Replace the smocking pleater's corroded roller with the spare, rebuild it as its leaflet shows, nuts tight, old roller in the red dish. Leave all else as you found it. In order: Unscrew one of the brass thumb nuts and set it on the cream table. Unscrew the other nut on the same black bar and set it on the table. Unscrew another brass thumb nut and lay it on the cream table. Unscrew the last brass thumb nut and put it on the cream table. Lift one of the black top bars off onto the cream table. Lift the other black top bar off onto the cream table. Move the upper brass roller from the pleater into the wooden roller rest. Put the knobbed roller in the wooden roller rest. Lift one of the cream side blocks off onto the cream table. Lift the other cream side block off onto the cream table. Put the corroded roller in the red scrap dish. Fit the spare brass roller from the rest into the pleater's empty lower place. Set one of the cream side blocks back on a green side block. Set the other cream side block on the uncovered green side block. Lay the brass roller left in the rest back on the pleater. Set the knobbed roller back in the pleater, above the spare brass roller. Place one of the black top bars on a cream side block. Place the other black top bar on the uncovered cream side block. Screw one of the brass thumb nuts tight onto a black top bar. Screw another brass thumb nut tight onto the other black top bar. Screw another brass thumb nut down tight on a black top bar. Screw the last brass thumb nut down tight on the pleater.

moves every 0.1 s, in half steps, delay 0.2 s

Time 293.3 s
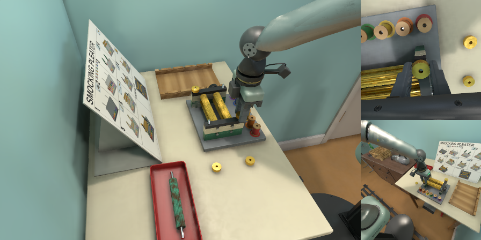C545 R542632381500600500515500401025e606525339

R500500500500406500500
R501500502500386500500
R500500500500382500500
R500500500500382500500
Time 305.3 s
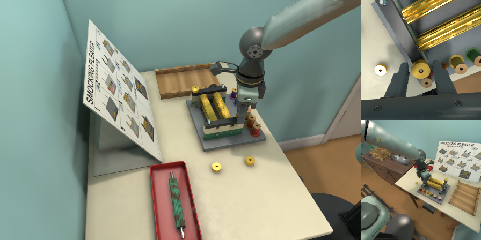C545 R542633381500600500493500600035e612520362

R500500500500382500500
R500500500500382500500
R500500500500384500500
R500500500500382500500
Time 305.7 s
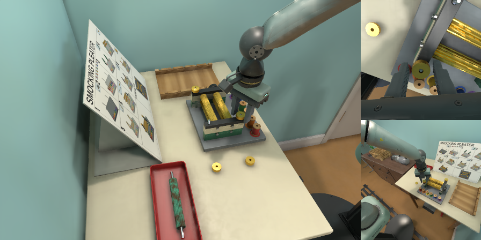C545 R542633381500600500417500556035e614520368

R500500500500382500500
R500500500500382500500
R500500500500384500500
R500500500500384500500
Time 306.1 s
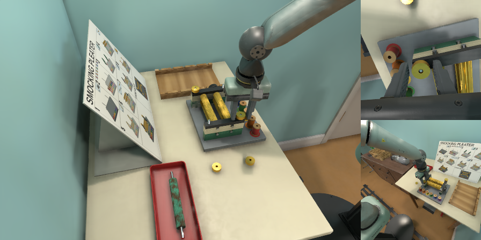C545 R542633381500600500408500460035e615521374

R501500502500382500500
R501500502500390500500
R500500500500432500500
R499500498500476500500
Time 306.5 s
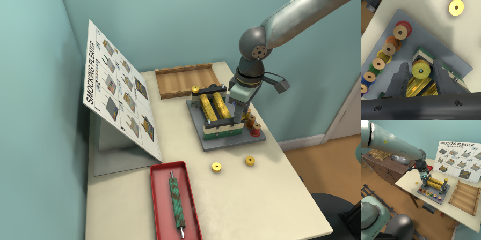C545 R542633381500600500461500408035e616522380

hold
hold
R500500500500502500465
hold
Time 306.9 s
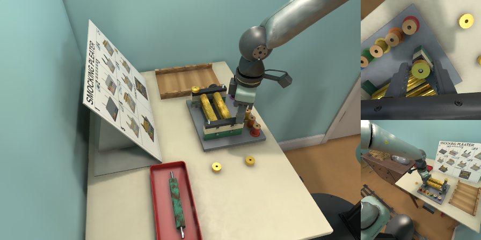C545 R542633381500600500471501404032e616522381

hold
hold
R500500500500508500500
R500500500500550500500
R500500500500594500500
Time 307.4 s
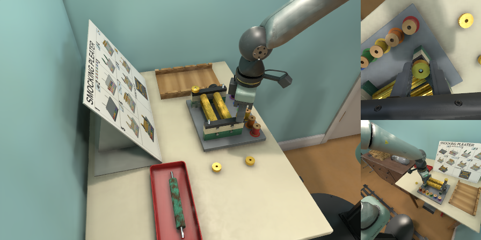C545 R542633381500600500468501405025e616522381

R500500500500614500500
R500500500501616502500
R500500500501618502500
R500500500500618500500
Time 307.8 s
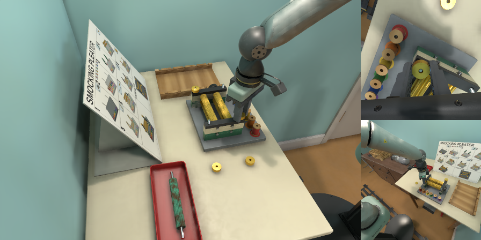C545 R542633381500600500410500456025e615521375

R500500500500618500500
R500500500500618500500
R500500500500616500500
R500500500501618502500
